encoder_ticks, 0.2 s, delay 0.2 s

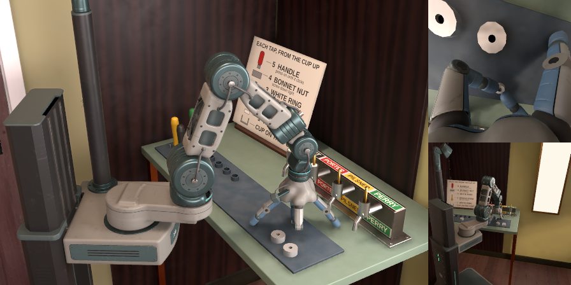R joints 5 -20 14 130 0 38 -77, 505 60 6, -3 0 -100, -4 100 0, 11, tips 0 -15 126, 118 0 143, 0 15 126, -117 0 144. Torso joints 559. Base. Camera 382 -1356 1011, -6 88 -46, 100 6 -2
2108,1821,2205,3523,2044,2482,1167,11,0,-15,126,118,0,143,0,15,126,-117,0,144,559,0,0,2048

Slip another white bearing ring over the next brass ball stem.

2110,1818,2116,3505,2044,2582,1169,0,0,-12,125,107,0,151,0,11,124,-106,0,152,559,0,0,2048
